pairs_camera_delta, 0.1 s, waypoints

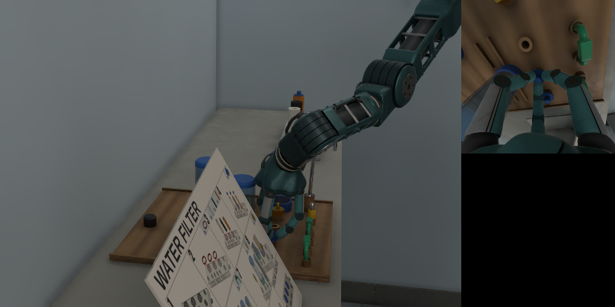R 83 154 1180, -13 93 35, 49 36 -79, 12, tips 0 -14 152, 14 8 153, -11 7 153. Base. Camera 554, 1 -95 -31

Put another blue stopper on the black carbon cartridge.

position x=-1 y=+1 z=+1 rotation rx=+0.1 ry=+0.0 rz=+0.0 grip=-12 thumb thumb_x=+0 thumb_y=+10 thumb_z=-6 index index_x=-17 index_y=-10 index_z=-10 middle middle_x=+14 middle_y=-8 middle_z=-9 | base forward=+0 left=+0 turn_left=+0.0
